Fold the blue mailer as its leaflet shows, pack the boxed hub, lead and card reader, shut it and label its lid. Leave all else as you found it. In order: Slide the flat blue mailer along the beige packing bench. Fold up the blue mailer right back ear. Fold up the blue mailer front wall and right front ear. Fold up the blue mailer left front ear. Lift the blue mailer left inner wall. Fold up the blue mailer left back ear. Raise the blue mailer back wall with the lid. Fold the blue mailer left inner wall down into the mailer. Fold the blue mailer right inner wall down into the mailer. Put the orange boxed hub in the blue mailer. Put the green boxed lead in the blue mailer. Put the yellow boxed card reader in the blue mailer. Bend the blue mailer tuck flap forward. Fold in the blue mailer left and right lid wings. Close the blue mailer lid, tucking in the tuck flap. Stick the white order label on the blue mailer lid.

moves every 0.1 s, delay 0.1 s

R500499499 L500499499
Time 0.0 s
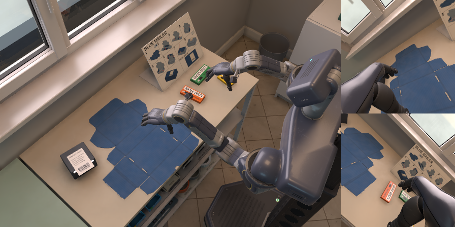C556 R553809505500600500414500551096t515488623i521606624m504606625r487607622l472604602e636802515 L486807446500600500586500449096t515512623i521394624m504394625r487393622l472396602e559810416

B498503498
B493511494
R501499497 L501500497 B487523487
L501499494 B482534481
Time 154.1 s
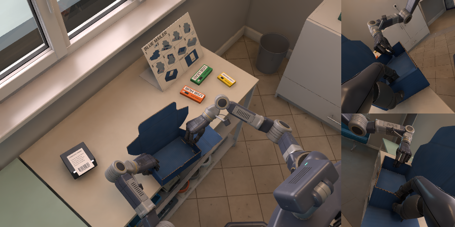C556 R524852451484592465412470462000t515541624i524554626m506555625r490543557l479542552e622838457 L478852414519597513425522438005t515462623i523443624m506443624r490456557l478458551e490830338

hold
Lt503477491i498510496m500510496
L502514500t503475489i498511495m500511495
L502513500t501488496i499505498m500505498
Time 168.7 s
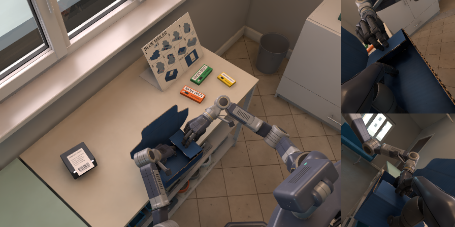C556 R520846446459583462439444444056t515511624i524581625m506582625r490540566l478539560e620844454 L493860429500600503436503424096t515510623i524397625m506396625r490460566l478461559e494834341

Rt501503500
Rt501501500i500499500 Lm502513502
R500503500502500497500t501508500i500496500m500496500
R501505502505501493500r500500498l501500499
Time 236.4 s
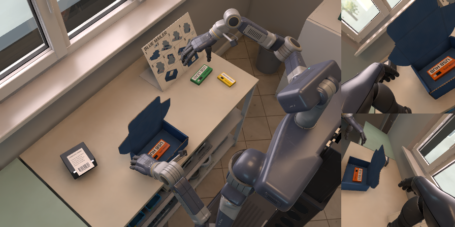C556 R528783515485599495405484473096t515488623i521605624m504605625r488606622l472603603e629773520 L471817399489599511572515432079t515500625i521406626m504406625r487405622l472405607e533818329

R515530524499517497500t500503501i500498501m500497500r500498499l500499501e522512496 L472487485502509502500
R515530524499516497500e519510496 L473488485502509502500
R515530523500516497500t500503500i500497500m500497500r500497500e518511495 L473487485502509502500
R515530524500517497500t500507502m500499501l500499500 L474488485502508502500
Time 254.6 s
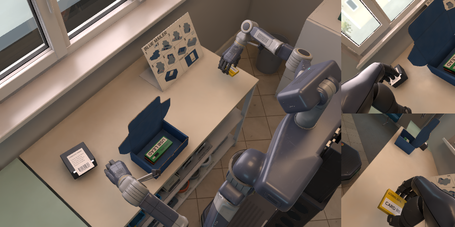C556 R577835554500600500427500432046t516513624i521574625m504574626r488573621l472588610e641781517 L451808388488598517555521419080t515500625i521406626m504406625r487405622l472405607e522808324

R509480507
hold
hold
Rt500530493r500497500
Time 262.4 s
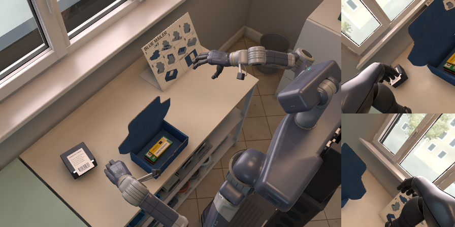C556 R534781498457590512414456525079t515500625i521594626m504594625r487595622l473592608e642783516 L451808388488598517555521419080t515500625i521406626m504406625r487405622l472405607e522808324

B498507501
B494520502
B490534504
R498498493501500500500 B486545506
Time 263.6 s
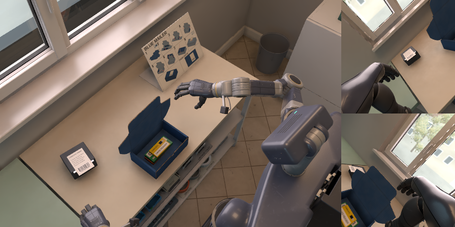C556 R514781457457590511413455522079t515500625i521594626m504594625r487595622l473592608e622783480 L435809345488598517557521421080t515500625i521406626m504406625r487405622l472405607e508808283

hold
hold
R499498495
hold
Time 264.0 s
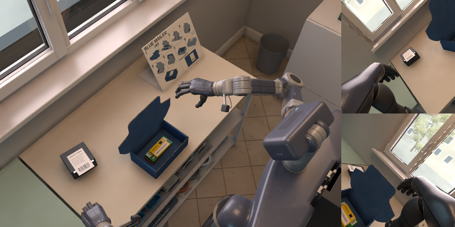C556 R515781459457590511413455522079t515500625i521594626m504594625r487595622l473592608e622783480 L435808346487598517557521421080t515500625i521406626m504406625r487405622l472405607e509808284

hold
hold
R490499501499503499500t500503500i500497500m500497500r501497500l500501500 L508503513499507502500t500498500i500502500m500502500r500502500l500501501
R479498500499506498500t500507501m500498500r501494500l500499500 L515507524498514503500t500493501r500504500l500503501
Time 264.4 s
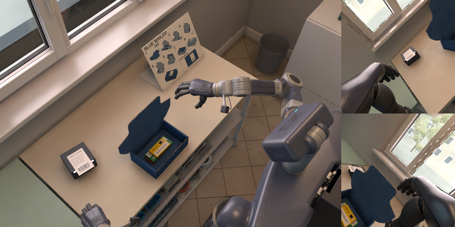C556 R514781459457590511413456523079t515500625i521594626m504594625r487595622l473592608e619782481 L436808346487598517556521420079t515500625i521406626m504406625r487405622l472405607e509808284

R474497499499507498500t500502500m500497500r500498500 L516510529497517504500t500498500m500503500r500502500
R474497500499508498500t500503500i500496500m500495500r500496500l500496501 L516510529497517504500t500496500i500501500m500501500r500504500l500503501
R475497500500508498500i500496500r500496500 L518508528497517504500t500486500i500507501m500504500
R476497499500507498500t500506500i500496500m500495500l500494501 L518508528497517504500t499498500i500503500m500505500r500504500l500503501e492499506
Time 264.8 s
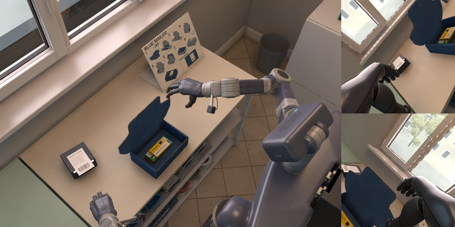C556 R504780459461591513415459532071t515504625i521590626m504590625r488591622l473590609e607778482 L441812358486598516536520409073t516496625i521408626m504409625r488409622l472408608e507810287

R476497499499507498500t500503500i500496500m500495500r500495500l500496500 L517509528497517504500t499500499r500503500e491498506
R475497500499507498500t500506500i500496500m500495500r500495500l500496500 L517509528498516503500t500502499i500500499m500504500r500504500l500504501e490498509
R475498500500507499500t500503500i500496500m500495500r500495500l500497500 L517509529498516503500i500502500
R476499500500507499500t500506500i500496500m500495500r500495500l500495500 L517509529497517504500t500497500i500503500m500504500r500504500l500504500
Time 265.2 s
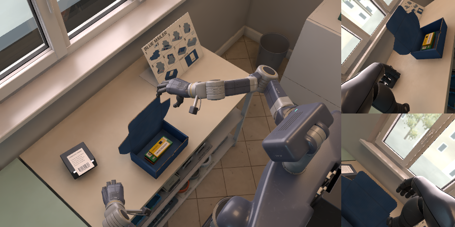C556 R493779459466593516417462541060t515509625i521585626m504583625r488584622l473584609e592773481 L448816370485598515511517402064t515491624i521412626m504414625r488414622l472412609e503809290

R476502501499508498500t500503500i500495500m500495500r500495500e473490493 L517508528497517504500i500504500
R478507502499507498500t500506500i500492500m500495500r500495500l500496500 L517508528498517504500t500497500m500504500r500504500l500503500
R481513503500505499500t500504500i500495500m500495500r500495500l500496500 L517509528498517504500i500504500
R485518504500503500500t500507500i500494500m500495500r500495500l500496500 L517509529497516504500t500496500i500504500m500504500r500503500l500503500
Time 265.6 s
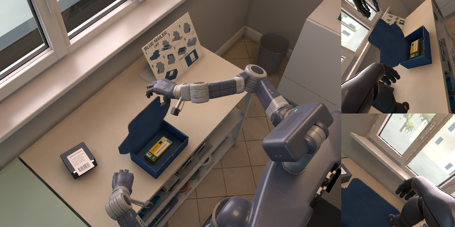C556 R482781460471594518421465550048t515514625i521578626m504577625r488578622l473579609e580769478 L455820383483597515485513402057t515489624i521416626m504418626r488418622l472416609e498808296

R490521505500501500500i500494500m500495500r500495500l500496500 L518508529497516503500i500504500e484492516
R493523505t500505500m500496500r500496500l500497500 L518508528498517504500t500495500r500504500l500503500e484491518
R494522505t500504499m500499499 L517509528498517504500t501484498i500508499m500505499e484493520
R495520504t501514497i500493499m500496499l500499500 L517509528497516504500t500496500i500505500m500504500r500504500l500504500
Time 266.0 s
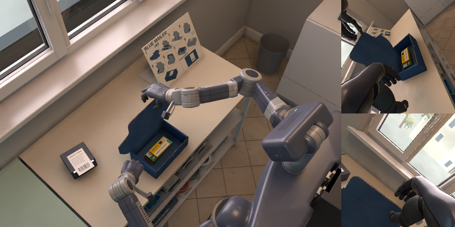C556 R476790462472594519422466553035t515521625i521571626m504571625r488572622l473573609e578773476 L462825396481597515460507409049t515484624i521420626m504422626r488421622l472419609e491806303

R498512502t500501500i500499500m500499500 L517509529497516504500t500495499i500505499m500504499
Ri500501500 L517511530498514503500t499502501i500502500m500502500r500504500
Rt499495501 L516518531499508502500t500496500i500503500l500503500
L514526531500503501500t501486497i500507499m500503499r500503500l500504500
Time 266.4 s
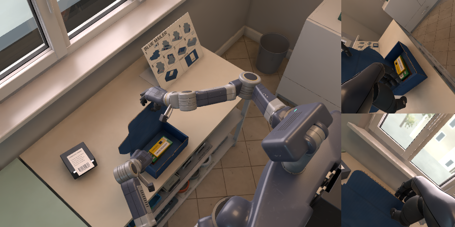C556 R474796463472594519422466552028t515526624i521568625m504569625r488571622l473573609e578776475 L469829409480597516439500421035t515477624i521427625m504427625r488426622l472423609e485803314

L508532523t500499500i500501500m500501500
L501534513t500492498i500505499m500504499e506508509
L497529506t499508502i500498501m500501501
L498521502
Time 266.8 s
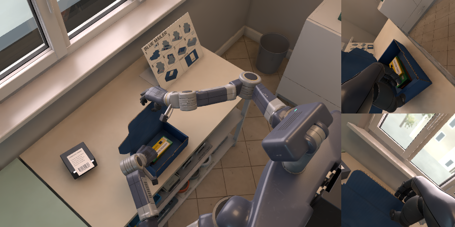C556 R475795463472594519422466552030t515524624i521570625m504569625r488571622l473573609e578776475 L471844419480597516437499422023t515469623i521432624m504430624r488428622l472427609e487807322

L499510500
L500502500
hold
Rt500504500i500496500m500496500r500495500l500496500 Lt500495500i500505500m500504500r500505500l501504500
Rt500505500i500495500 Lt500494500m500505500r500506500l501505500
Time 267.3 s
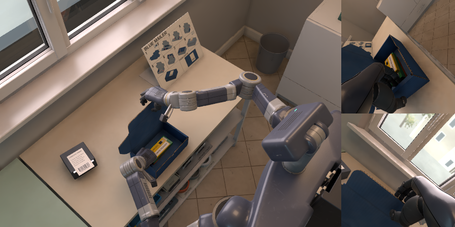C556 R475795463472594519422466552030t515524624i521570625m504569625r488571622l473573609e578776475 L471849420480597516437500422032t515476625i521430625m504429625r488429622l472427609e488808322

Rt500505500i500495500m500495500r500494500l500495500 Lt500494500i500506500m500505500r500506500l500505500
Rt500504500i500495500m500495500r500494500l500495500 Lt500495500i500506500m500505500r500506500l500505500
Rt500504500i500495500m499495500r500494500l500495500 Lt500496500i500506500m500505500r500506500l500505500
Rt500504500i500495500m499495500r500494500l500495500 Lt500495500i500506500m500505500r500506500l500506500
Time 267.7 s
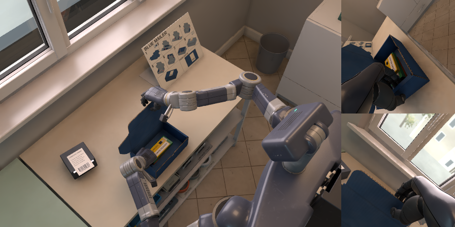C556 R475795463472594519422466552019t515530624i521564626m505564625r488563622l472567609e578776475 L471849420480597516437500422019t515469625i521436626m504436625r488436622l472433609e488808322

Rt500504500i500494500m500495500r500494500l500495500 Lt500495500i500506500m500505500r500506500l500506500
Rt500504500i500494500m500495500r500494500l500495500 Lt500497500i500506500m500505500r500506500l500506500
Rt500505500i500494500m500495500r500494500l500494500 Lt500500499i500506500m500505500r500506499l500506500
R501500500t500505500i500494500m500495500r500495499l500494500 Li500501499m500505499r500501499l500506500
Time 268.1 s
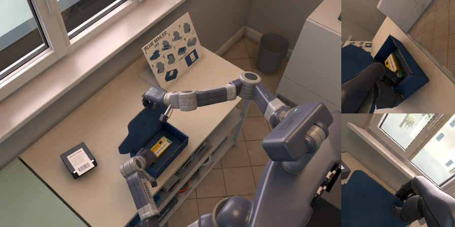C556 R475795463472594519422466552008t515534624i521557626m504557625r488556622l472560609e578776475 L471849420480597516437500422008t515466625i521443626m504442626r488443622l472441609e488808322

Rt500505500m500495500l500495500 Lm500506500
Rt500507498i500495498m500499499r500496500l500494500 Lt501492498i500506498m500501499r500501499l500505500
Rt502520491i499488494m501497497 Lt502479493i499514496m500504497r500502499
Rt504532484i498483491m501494496r501495498 Lt504467486i499519493m500507495r500503499
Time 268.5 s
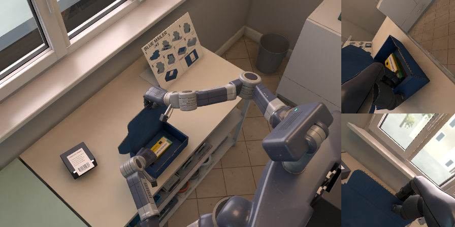C556 R475795463472594519422466552000t515537625i521552626m504552625r488551622l472553610e578776475 L471848420480597516437500422006t515467624i521446626m504445626r487445621l472448610e487808322

R501500500501500501500t504534482i498483491r501494497l502496499 Lt504465483i498520490m500509495r501504498l501503499
R503499499504500507500i496483492m500493497r501494497 L501501499i498521491
R504500497508500513500e512513502 L501502499
R505501497510501516500e514516501 Li496521490r500503499
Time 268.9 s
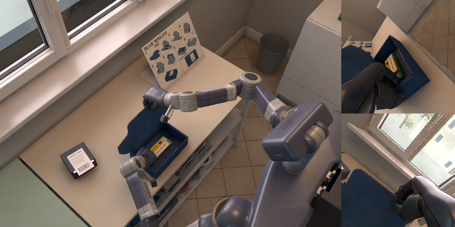C556 R475796463468592521423462551000t516539624i524552625m504551624r488550622l472552610e579777475 L471849420480597516437500422004t515465624i523447626m504446625r488446621l472450609e488808322

R505501496511501516500i495483491l502496498
R505502496511501516500
R506502497510501516500
R507503497510501516500
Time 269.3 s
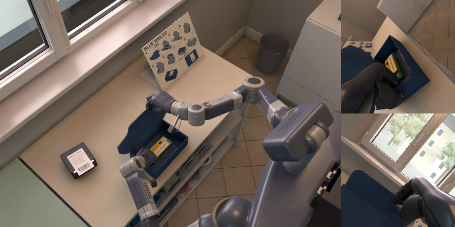C556 R476796461449579535434438543000t516538624i521552625m504551624r488550622l472553610e585785475 L471849420480597516437500422004t515465624i522447626m504446625r488445621l472450609e488808322

R507503497511501517500e513523493
R507504496510501517500e512522492
R508505496510501517500t504533483i499484493m501495497r501494497l504495498e511523490
R509507495510501517500e511523489
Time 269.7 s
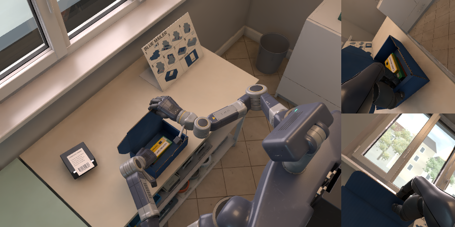C556 R478797460433559545450419532000t515538624i520551625m504551624r488550622l472553610e591795473 L471849420480596517437500422004t515465624i522447626m504446625r487445621l472450609e488808322

R511510493510501517500e509521489
R511516491511501517500i493484492l500496498e506519488
R510522492510501516500e502517488 Li497522489m501508496
R508527494507500513500r501492496
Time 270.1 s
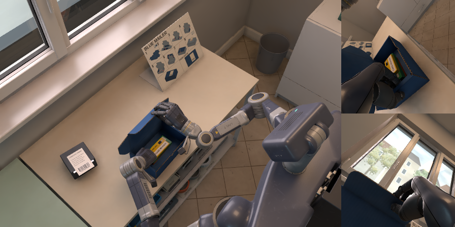C556 R482800457422534553472406518000t517538624i525551625m505551624r487550622l474553610e596803469 L471849420479596516437500422004t515465624i522446626m504446625r488446621l472451609e488808322

R505529498505500509500t502524489i499487494m500495497r501493497l500498499
R501524501502500505500t501508497i501495498m500498499r501498499l500501500
R499518503500501502500t501499500i502501500m500501500r500501500l500504501
R498514503t501498499i501502500m500502500r500502500l500505501
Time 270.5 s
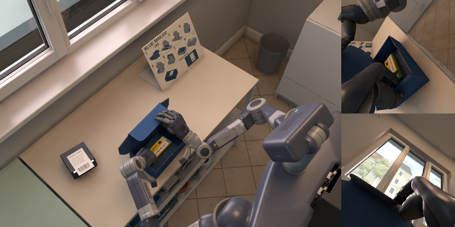C556 R484809455418517555486401509000t516538624i520552625m505552624r487551622l474551608e595808465 L471849420479596517437500422004t515465624i522446626m504446625r488446621l472451609e487808322

R497511503t501500500i501500500m500499500l500502501
R497510504t500499500i501500500m500500499r501501500l500502500
R497510503t500496500i501506499m500504499r500506499l500506500 Lt503474489i498518492m500506497l501500500
Rt499494500i500509499m500506499r500511499l499511500 Lt501491497i499506498m500502499r500501500
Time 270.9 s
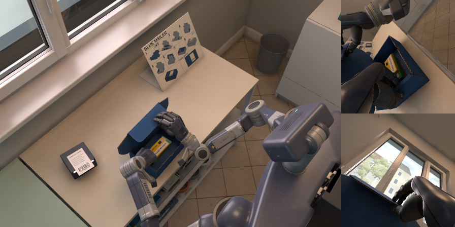C556 R483813456418516555487401509008t516534624i522557626m505558625r487556623l474556609e594809463 L471849420479596516437500422004t515465624i521446626m504446625r488446621l472451609e487808322

R499504502t499494500i500508499m499506500r500510498l499509500 Lt500501500i501499500m500499500r500499500l500499500
Rt499498500i499505499m499504500r501506499 L501502500t500501500i501498500m500498500r500498500l500498500
R500501501t499498500i498505499m499503500r501503500l499504500 Li501500500m500499500r500499500l500499500
R502494500497500496500r501500500 Lt500501500i500499500m500498500r500498500l500498500
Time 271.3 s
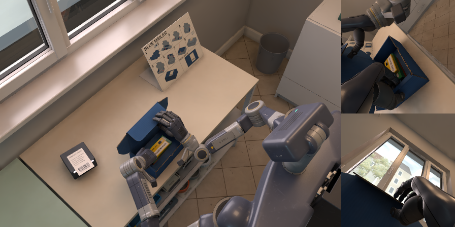C556 R483814456418517555486401509023t515529624i522566625m504566625r487566621l473566609e593809463 L471849420479597516437500422008t515467624i522445626m504444625r487445621l472450609e488808322

R504487499494500492500t500496501i498504500m500503500r500502500l500504500 Lt500504500i500495500m500495500r500495500l500495500
R505481498493501489500t500497500i500500501r500502500 Li500490499r500494500l500484500
R507476496492501488500t500497500i501500501m500503499r500503500l500503500e509492508 Li500493499m500496500l501488500
R510472494492500488500t500498500 Li499496499m500496500r500496500l500492500
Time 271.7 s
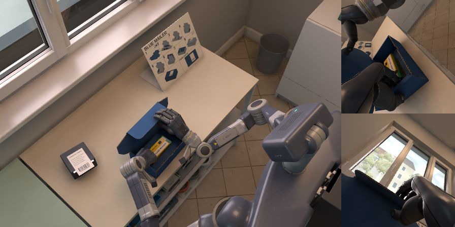C556 R484810455421529554476404516030t515526625i520571625m504571625r488569621l473570609e597808465 L471849420480597516437500422016t515470624i522440626m504440625r487440621l471442609e488808322

R513471492492500488500i500499500m500499500r500501500 Lt500502500i499497500m500495500r500495500l501495500
R516473489493499490500
R517478488494499492500r500499500 Ll501497500
R511488492497500495500
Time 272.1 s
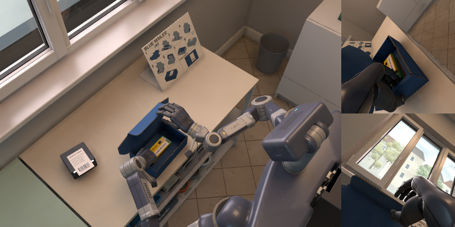C556 R489799452427548549460412527031t515524625i521570625m504571625r488571621l473572609e600805468 L471849420480597516437500422023t515472624i521434625m504435625r487434621l472432609e488808322

R504496497 Lr500499500
Lm500499500
hold
hold
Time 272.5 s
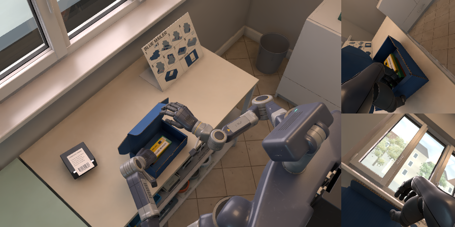C556 R492796450430553547456415529031t515524625i521569625m504570625r488570621l473572609e600805468 L471849420480597516437500422024t515473624i521434625m504434625r487433621l473431609e488808322

hold
R509497510495500494500e506491508 L502479498500499499500t500501500i500499500l500499500
R516495519491500487500e513483515 L502460496501496497500m500499500r500499500
R519494521490500485500e516480516 L500461494501492494500
R519494520490499485500e515478515 L498473493501488491500i500499500l500499500
